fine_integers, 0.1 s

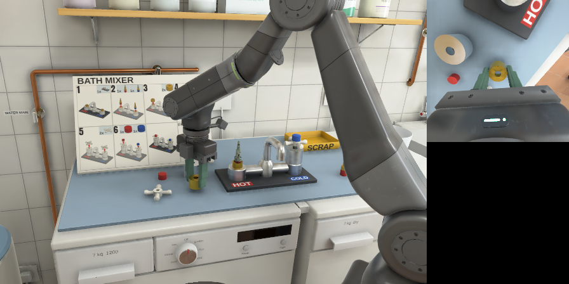R 587 -57 44, -1 0 -100, -99 16 1, 39. Base. Camera 71 589 471, 54 -76 -36, -81 -59 3
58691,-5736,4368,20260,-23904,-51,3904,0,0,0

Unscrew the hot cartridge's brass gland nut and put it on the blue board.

58695,-5728,2946,19943,-24306,21,34,-7,23,1
